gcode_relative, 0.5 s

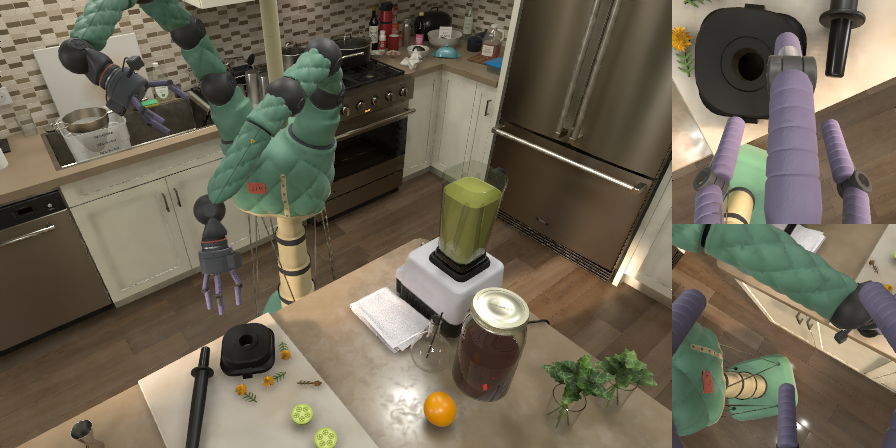R 491 -100 571, 4 83 -55, 96 11 24, 102. L 697 25 165, 48 17 -86, 69 -67 26, 70. Camera 1417 452 1013, -78 -14 -61, -16 99 -2

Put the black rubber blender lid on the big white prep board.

T2 G91 G1 X-18.9 Y-6.7 Z39.1
